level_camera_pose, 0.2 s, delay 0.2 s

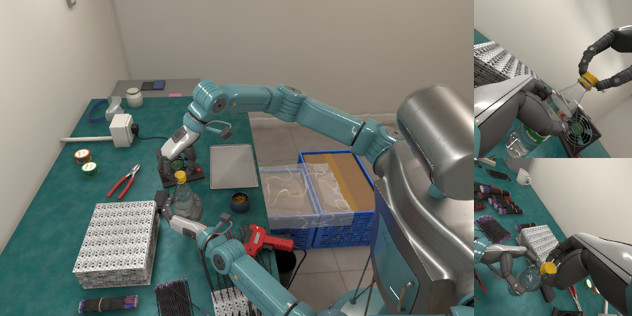R -146 560 606, 0 100 0, -89 0 -45, 23, tips 15 27 124, 24 64 125, 6 66 125. L -149 658 611, -16 0 99, 99 1 16, 49, tips 15 -14 124, 20 -77 125, 4 -78 125. Camera 780, 0 64 77, 100 -1 0
R463640402500600500411500455023t500500500i500500500m500500500 L463665403484500599599501516049t500500500i500500500m500500500

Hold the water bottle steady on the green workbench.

R463640402500600500411500455008t501514497i499494499m501493497 L463665403484500599599501516034t502470493i500521495m500510497
